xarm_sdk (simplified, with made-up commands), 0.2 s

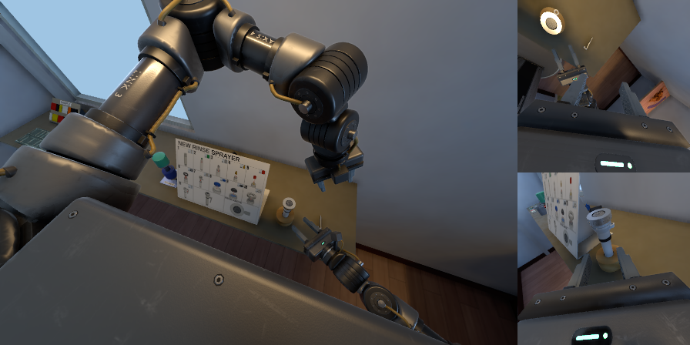R 377 -49 961, 56 77 -30, 81 -59 -1, 46. L 420 -84 1214, 18 -36 -92, 47 -79 40, 60. Camera 117 23 1604, 55 20 -81, 34 -94 0
right.set_servo_cartesian([377.5, -49.3, 960.7, -178.7, -72.8, 52.4])
right.set_gripper_position(355)
left.set_servo_cartesian([420.5, -83.9, 1214.2, 156.5, 1.8, 30.1])
left.set_gripper_position(467)

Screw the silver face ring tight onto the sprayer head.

right.set_servo_cartesian([386.4, -32.4, 932.8, -178.9, -79.1, 46.1])
left.set_servo_cartesian([423.8, -60.5, 1176.0, 163.3, 8.2, 52.2])
